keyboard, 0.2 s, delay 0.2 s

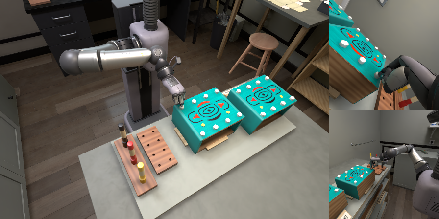R 87 543 437, 24 94 -24, 46 -32 -83, 0, tips 18 37 67, 14 42 105, 5 37 62, -9 34 55. Base. Camera 708, 4 80 60, 100 -4 0

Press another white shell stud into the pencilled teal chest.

> d22 f1 w14 index 0 1 0
